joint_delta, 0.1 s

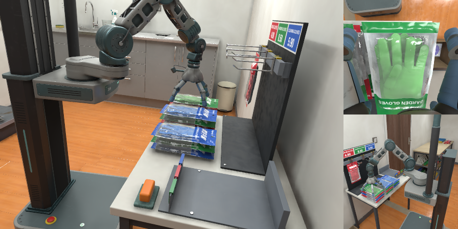R joints 21 -61 38 104 0 38 0, 515 190 98, -1 0 -100, 77 64 -1, 160, tips 0 -111 145, 112 0 145, 0 112 145, -112 0 145. Torso joints 572. Base. Camera 525 -979 489, -8 92 -38, 99 11 7

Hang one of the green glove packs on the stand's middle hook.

R499501521501500476500500t500500500i500500500m500500500r500500500 B500500500
